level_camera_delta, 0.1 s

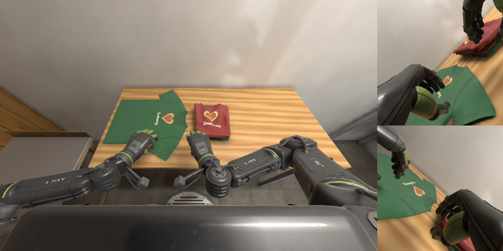R 12 490 242, -14 89 43, -25 -46 85, 29, tips 15 24 124, 21 69 125, 4 69 126, -13 69 122, -28 71 109. L -157 502 255, 12 87 47, -39 48 -78, 30, tips 15 -24 124, 21 -69 125, 4 -69 125, -12 -70 122, -27 -72 109. Base. Head 0 55. Camera 600, 0 82 57, 100 0 0

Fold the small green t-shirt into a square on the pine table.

R499500500500500500501t500500500i500500500m500500500r500500500l500499501 L499500500500500500501t500500500i500500500m500500500r500500500l500500500 B491552501
